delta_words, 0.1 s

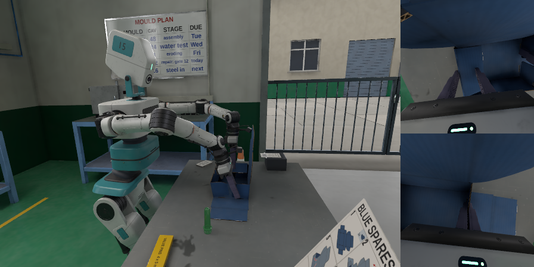R 149 521 945, 35 94 -7, -21 0 -98, 2. L 164 461 1163, 1 100 -2, -20 -2 -98, 50. Base. Camera 544, -1 23 97, 100 4 0

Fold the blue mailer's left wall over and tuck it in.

R left 2 down 11 tipaway 1 tipleft 1 close 2 L right 2 down 34 away 7 tipaway 1 ccw 1 tipleft 1 close 21 B500500500
